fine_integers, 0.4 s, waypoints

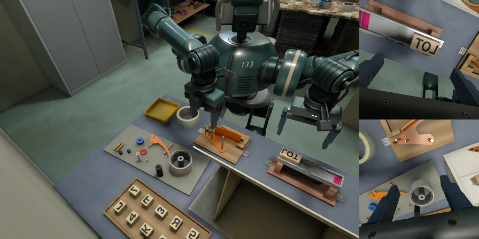R 426 22 1031, -1 0 -100, 27 96 0, 68. L 352 301 1009, 0 0 -100, 0 -100 0, 110. Base. Camera 869 229 1513, -59 -40 -70, -49 87 -7
42597,2242,103146,-4267,-31038,-35,6773,35241,30097,100918,-31410,-20,-6,11000,0,0,0

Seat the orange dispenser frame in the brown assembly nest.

38370,7884,96513,-9215,-29947,-64,2623,35244,30109,100906,-31412,-20,-7,11000,-10,-6,0
